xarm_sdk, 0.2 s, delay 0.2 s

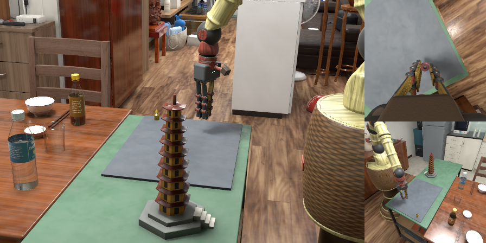R 533 -225 86, 0 0 -100, -50 -86 0, 22. Base. Camera 337 1301 649, 17 -92 -37, -98 -19 2
arm.set_servo_cartesian([532.9, -225.0, 86.1, -179.9, -0.3, -30.2])
arm.set_gripper_position(144)
base.move(0.0, 0.0, 0.0)

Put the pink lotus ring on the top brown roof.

arm.set_servo_cartesian([532.5, -138.3, 133.7, -179.7, 0.1, -30.2])
arm.set_gripper_position(108)
